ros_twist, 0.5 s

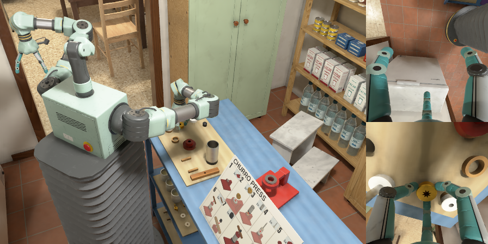R 523 -105 35, 0 0 -100, -75 66 0, 40, tips 0 -29 146, 24 13 146, -25 14 146. L 223 563 348, 0 0 -100, 0 -100 0, 142, tips 0 82 147, 71 -41 147, -71 -41 147. Base. Camera -704 -867 1246, 66 40 -64, 51 -86 -1

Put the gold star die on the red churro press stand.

right_twist: {linear: {x: 0.000, y: -0.016, z: 0.058}, angular: {x: 0.00, y: 0.00, z: 0.02}}
right_gripper: {position: 0.021}
right_thumb: {thumb_x: 0.000, thumb_y: 0.042, thumb_z: -0.020}
right_index: {index_x: -0.053, index_y: -0.030, index_z: -0.035}
right_middle: {middle_x: 0.051, middle_y: -0.028, middle_z: -0.032}
left_twist: {linear: {x: 0.000, y: 0.000, z: 0.000}, angular: {x: 0.00, y: 0.00, z: 0.00}}
left_gripper: {position: 0.142}
left_thumb: {thumb_x: 0.000, thumb_y: 0.000, thumb_z: 0.000}
left_index: {index_x: 0.000, index_y: 0.000, index_z: 0.000}
left_middle: {middle_x: 0.000, middle_y: 0.000, middle_z: 0.000}
cmd_vel: {linear: {x: 0.000, y: 0.000}, angular: {z: 0.000}}
